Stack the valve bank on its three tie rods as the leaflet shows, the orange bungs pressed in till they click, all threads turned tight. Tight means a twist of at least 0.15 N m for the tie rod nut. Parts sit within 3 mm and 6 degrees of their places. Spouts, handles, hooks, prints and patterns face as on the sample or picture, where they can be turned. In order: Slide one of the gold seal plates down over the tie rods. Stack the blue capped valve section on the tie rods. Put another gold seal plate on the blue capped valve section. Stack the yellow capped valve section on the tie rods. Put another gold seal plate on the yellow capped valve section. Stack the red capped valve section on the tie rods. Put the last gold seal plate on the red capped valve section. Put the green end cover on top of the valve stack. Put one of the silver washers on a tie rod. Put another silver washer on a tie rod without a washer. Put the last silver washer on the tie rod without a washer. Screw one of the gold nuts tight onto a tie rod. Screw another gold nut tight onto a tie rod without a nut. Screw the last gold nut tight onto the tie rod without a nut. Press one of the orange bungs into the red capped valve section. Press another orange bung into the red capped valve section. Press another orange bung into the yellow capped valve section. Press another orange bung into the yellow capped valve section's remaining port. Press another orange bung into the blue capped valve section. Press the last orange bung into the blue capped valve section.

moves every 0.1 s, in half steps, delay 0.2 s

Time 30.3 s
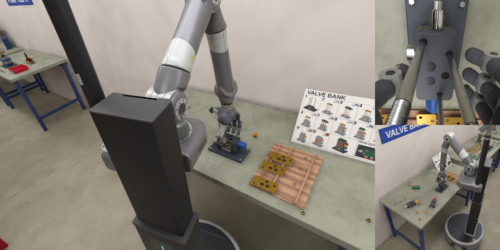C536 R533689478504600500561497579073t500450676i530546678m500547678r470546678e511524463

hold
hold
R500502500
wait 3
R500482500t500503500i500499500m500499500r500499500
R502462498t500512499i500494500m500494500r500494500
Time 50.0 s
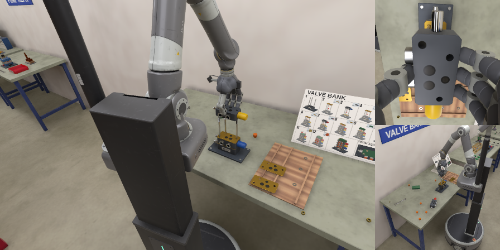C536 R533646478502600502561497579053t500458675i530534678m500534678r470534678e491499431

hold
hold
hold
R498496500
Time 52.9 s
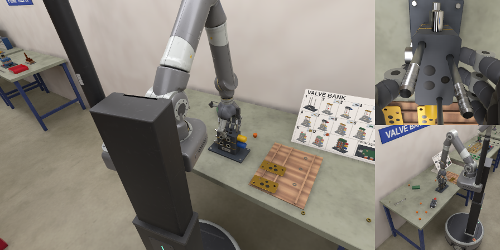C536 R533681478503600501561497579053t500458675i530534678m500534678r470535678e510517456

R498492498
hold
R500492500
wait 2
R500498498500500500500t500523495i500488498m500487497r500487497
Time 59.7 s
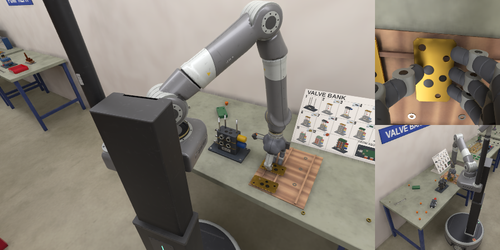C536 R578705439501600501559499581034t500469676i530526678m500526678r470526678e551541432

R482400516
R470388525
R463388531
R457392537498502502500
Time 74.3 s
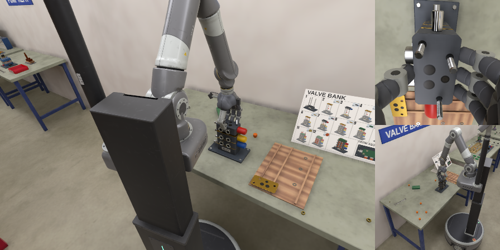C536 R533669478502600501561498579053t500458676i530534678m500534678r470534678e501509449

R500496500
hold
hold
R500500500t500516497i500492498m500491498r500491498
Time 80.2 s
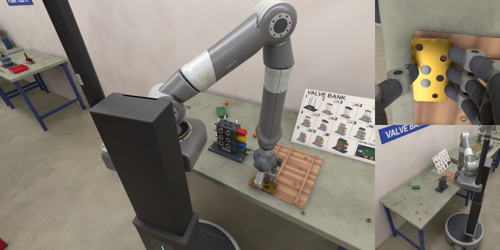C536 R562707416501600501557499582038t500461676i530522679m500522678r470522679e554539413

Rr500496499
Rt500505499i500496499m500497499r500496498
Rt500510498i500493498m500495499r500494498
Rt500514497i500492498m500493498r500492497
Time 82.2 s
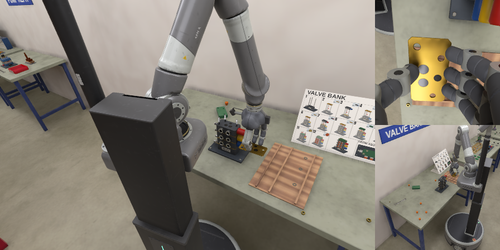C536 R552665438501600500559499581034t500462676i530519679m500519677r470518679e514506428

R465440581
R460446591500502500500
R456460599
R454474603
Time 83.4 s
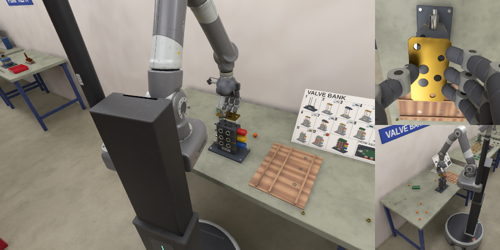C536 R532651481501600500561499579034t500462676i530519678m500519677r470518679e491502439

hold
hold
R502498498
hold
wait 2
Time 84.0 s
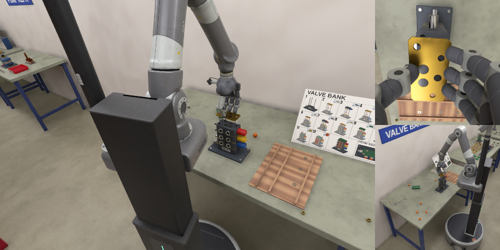C536 R532651481501600500561499579034t500462676i530519678m500519677r470518679e491502439

R500506502500498498500
R500512502
R500516502500498500500
R500520500
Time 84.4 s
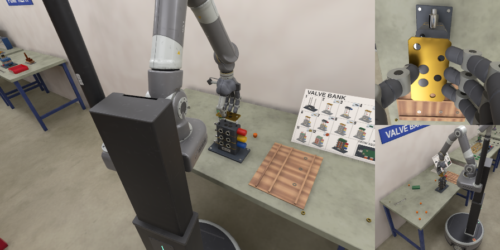C536 R532651481501600501561499580034t500462676i530519678m500519677r470518679e491502439

R500518500
R500516500e500508518
R500524500e504512524
R500534500e514516526
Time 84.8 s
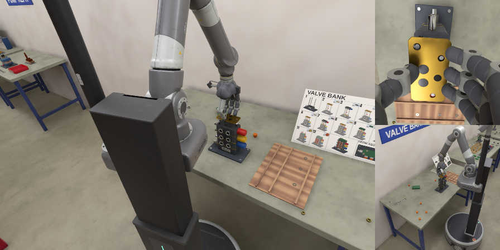C536 R532655482501600501560499580034t500462676i530519678m500519677r470518679e493504442

R500536498e518518524
R500528500e516514520
R500518500e510510514
R500510500e506506508
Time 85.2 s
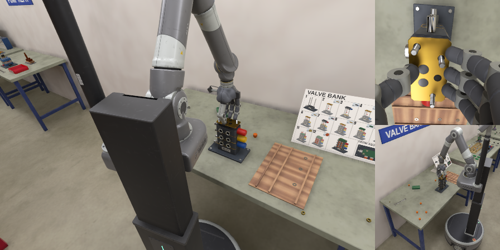C536 R532662482501600500560499580034t500462676i530519679m500519677r470518679e496507448

Re502502502
hold
R498500500
hold
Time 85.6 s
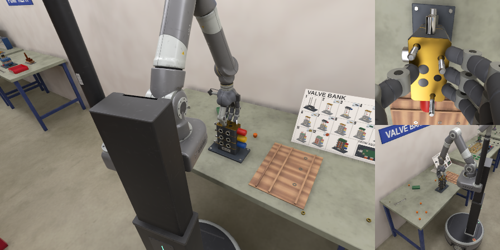C536 R532665482501600501560499580034t500462676i530519678m500519677r470518679e497509450

hold
Rt500510497i500498498m500502499r500498498
Rt500504499i500510499m500511500r500510499
Rt500499500i500514500m500515501r500513499
Ri500516500m500515501r500517500
Rt500497500
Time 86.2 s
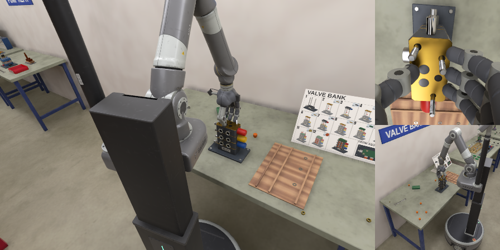C536 R532665481501600500560499580036t500463675i530521678m500522677r470520678e497509450

hold
R500500498t500498500i500502500
hold
Rt500500501
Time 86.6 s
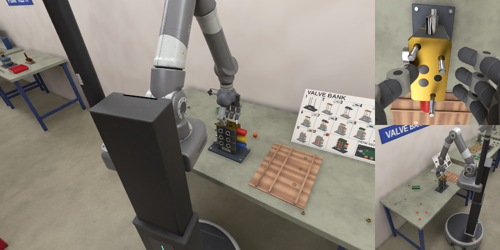C536 R532665482501600501560499580053t500461676i530537678m500536678r470537678e497509450

Rt500501500
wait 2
R500480500t500491500i500509500m500509500r500509500
R500458502t500483500i500516500m500516500r500516500
R500436510500502500500t500485500
R500428524500506500500
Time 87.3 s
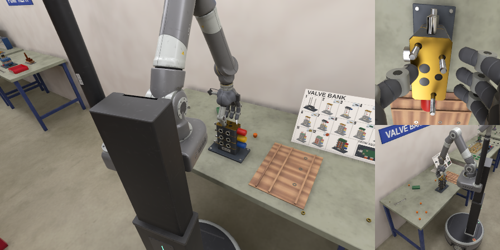C536 R532664482501600501560499580055t500460676i530538678m500538678r470539678e496508449

R501448560500512500500
R504478594498520500500
R504512614498526500500
R504534618500530500500
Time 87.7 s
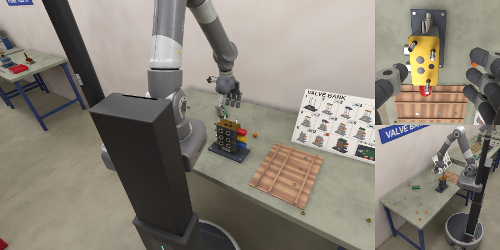C536 R532650488502600501564498577083t500446676i530552678m500552678r470552678e490503443

R504546614502532498500
R504554612502532498500
R502560610502532500500
R504566608504532500500
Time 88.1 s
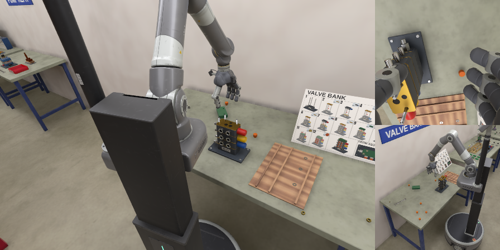C536 R533656513502600499579499561084t500445676i530552678m500552678r470553678e490514462

R504568604504532498500
R504568602504532498500
R504570598504532498500
R504570592504530498500
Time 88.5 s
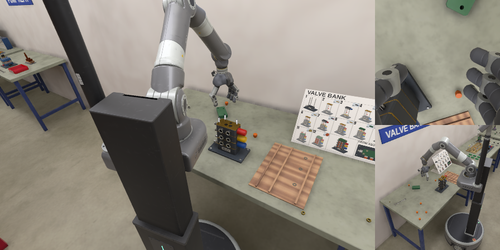C536 R534669537502600499592499540084t500445676i530552678m500552678r470553678e489533480

R505568584504526498500
R503566576504524500500
R503566568504520500500
R505562558504514498500
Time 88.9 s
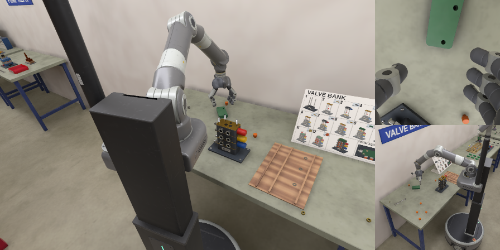C536 R535684558503600499598498518084t500445676i530552678m500552678r470553678e489555493

R505550538
R502534520502502500500
R502518508
hold
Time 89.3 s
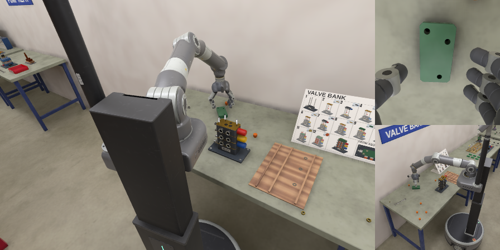C536 R535697570503600499600497507084t500445676i530552678m500552678r470553678e491575498

hold
hold
R502518498t500504500i500496500m500496500r500496500
R500536498t500505500i500495500m500495500r500495500
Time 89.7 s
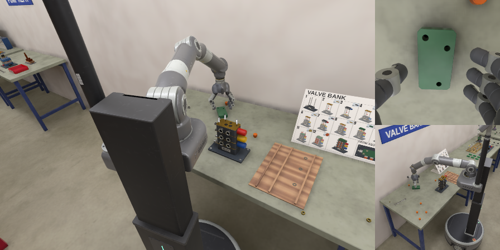C536 R535700571503600500600497507084t500445676i530552678m500552678r470553678e492578498

R500542500t500505500i500495500m500495500r500495500
R500536502t500505500i500495500m500495500r500495500
R500526498t500505500i500495500m500495500r500495500
R500516500502500500500t500505500i500495500m500495500r500495500
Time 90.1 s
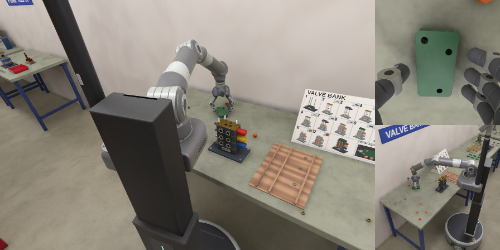C536 R535706571503600500600497507076t500449676i530548678m500548678r470549678e493583499

Rt500505500i500495500m500495500r500495500
Rt500505500i500495500m500495500r500495500
Rt500505500i500495500m500495500r500495500
Rt500505500i500495500m500495500r500495500
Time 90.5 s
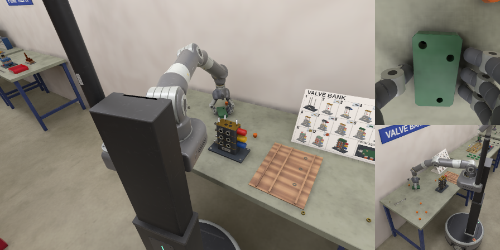C536 R535710571503600500600497507066t500454676i530543678m500543678r470543678e493586499

Rt500499500i500495500m500495500r500495500
Rt500499500i500495500m500495500r500495500
Rt500501500i500501500m500499500r500499500
Rt500514497i500496499m500496499r500496499
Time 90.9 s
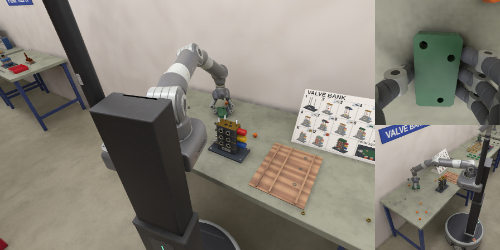C536 R535710571503600500600497507057t500457676i530538678m500538678r470538678e493586499

Rt500526494i500491498m500491498r500491498
Rt500533490i500485496m500485496r500485496
Rt500530491i500484496
Rt500531491i500483496m500483496r500483496
hold
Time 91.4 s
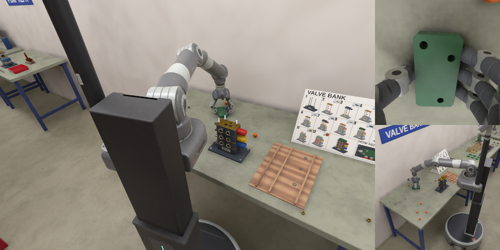C536 R535710571503600500600497507053t500460675i530536678m500536678r470536678e493586499

R500490500
R500480500
R500462500
R500442496500498500500
R500416484500490500500
R499404468500480500500
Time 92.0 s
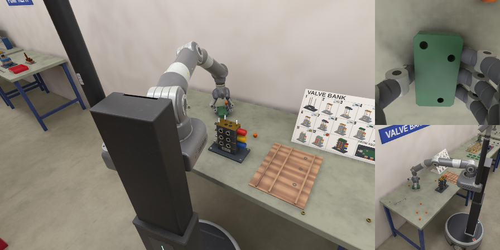C536 R535707571503600500600497507053t500460676i530536678m500536678r470536678e493583499

R499408450500472500500
R499418436500468500500
R499424428498464500500
R499426422498464500500
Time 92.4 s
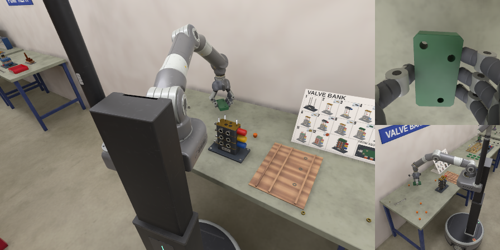C536 R535689564503600501598497521053t500460676i530536678m500536678r470536678e491562495

R499430414498462502500
R498432406498460502500
R498434398498460500500
R496436394498458500500
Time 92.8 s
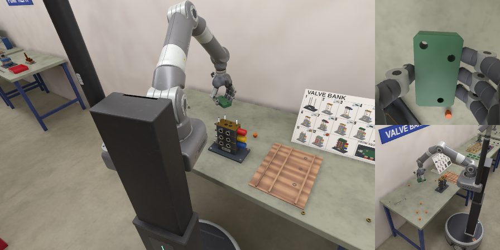C536 R534674548503600502588497547053t500460676i530536678m500536678r470536678e491539485

R498440390498460500500
R498446390498464502500
R500450388498476502500
R498452386498490500500
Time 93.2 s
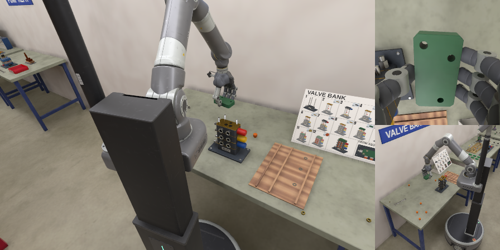C536 R534662524503600503569496572053t500460676i530536678m500536678r470536678e493520467

R498456382
R498462382
R498474388
R498486400
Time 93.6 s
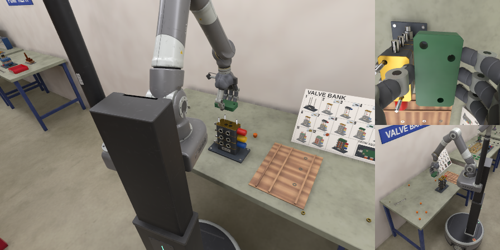C536 R533652499503600504560496580053t500460676i530536678m500536678r470536678e492506448

R499498436
R500504474
R502502496
hold
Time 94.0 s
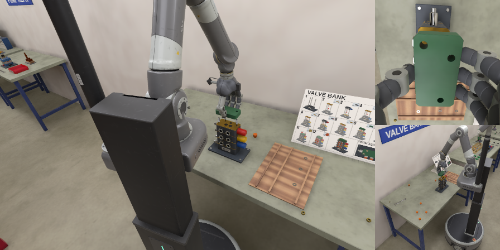C536 R532649479502600504561496579053t500460676i530536678m500536678r470536678e490500435

hold
hold
R498502500
R498508500498500502500
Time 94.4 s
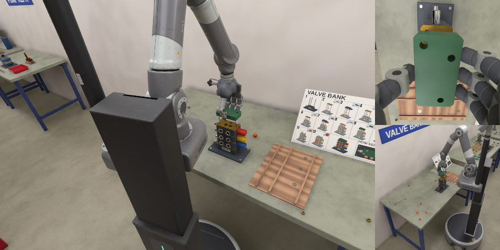C536 R533650478502600503561497579053t500460676i530536678m500536678r470536678e491500436

R498512498
R500514498
R500512498
R500510500
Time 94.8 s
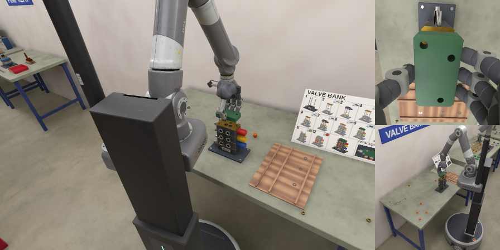C536 R532653478501600502561498579053t500460676i530536678m500536678r470536678e492502438

R500518500
R500528500
R498528498
R500522500
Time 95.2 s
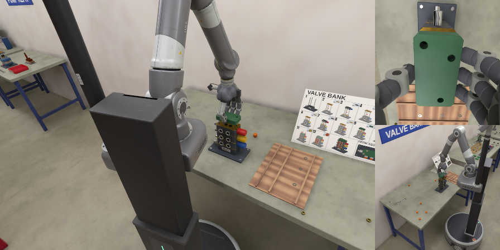C536 R532657478501600502561498579053t500460676i530536678m500536678r470536678e495504442

R500512498
R500504498
R500498500
R498496500
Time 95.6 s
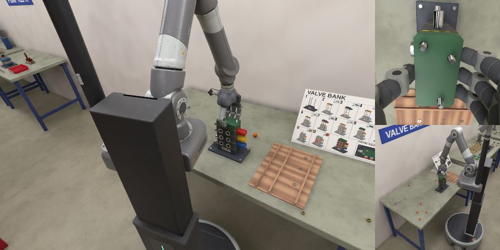C536 R532664478501600502561498579053t500460676i530536678m500536678r470536678e498507446

hold
hold
R500500500t500519496i500489499m500486498r500489498
Rt500505503i500510504m500503503r500508502
Rt500480507i500545503m500523505r500548502
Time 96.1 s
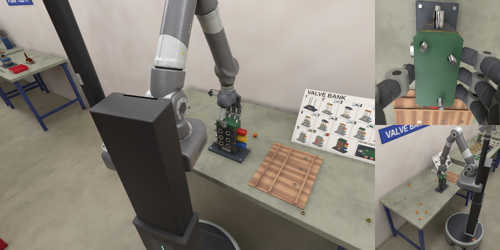C536 R532664478501600502561498579053t500460676i530536678m500536678r470536678e498507446

Rt500459503i500576486m500546501r500581484
Rt500453498i500566481m500547497r500566482
Ri500544478r500534484
Rt500481495i500520486m500514497r500516489
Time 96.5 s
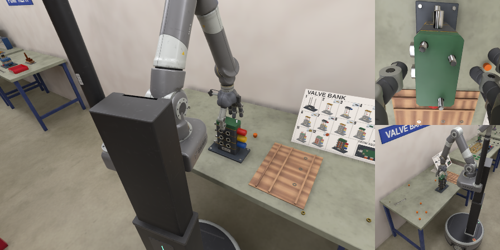C536 R532664478501600502561498579110t500435682i530593676m500568683r470597675e499507446

Ri500510492r500512491
Rt500494498i500505496
R500490500t500505499m500492500
R500470500t500511499m500488499
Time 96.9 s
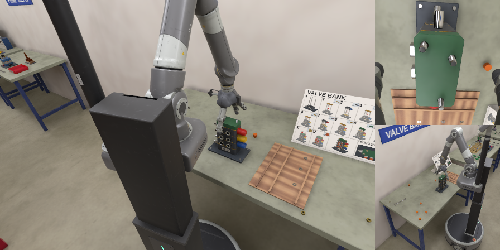C536 R532664478501600502561498579152t500409677i530623658m500591679r470622659e499507447

R506454496m500490499
R520448492500504500500t500509499m500491499
R548456485500520500500t500507500m500489500
R584474475500542502500t500507500m500488500
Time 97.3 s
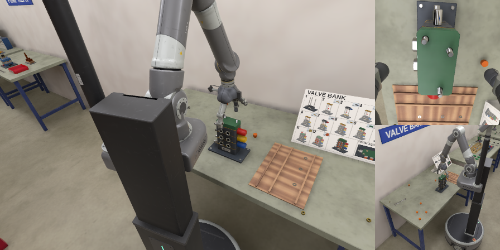C536 R533657477501600502561498579136t500419676i530625657m500578678r470624657e495504442

R601492468500560502500t500507500m500488500
R599506470500570502500t500507500m500488500
R592514472500574502500t500507499m500488500
R588518472500576500500t500507499m500488500
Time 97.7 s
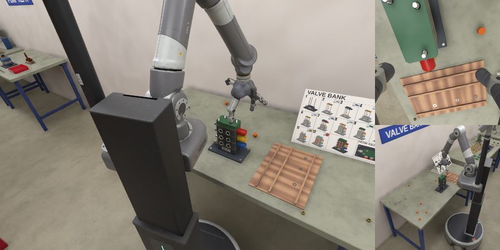C536 R552652472501600502585498553113t500427676i530625657m500564678r470625657e498504439

R588520470500574500500t500508500m500488500e539536539
R588524472500574500500t500509500m500488495e541542541
R586528475500574500500t500510500m500488489
R586532473500574500500t500510500m500487483
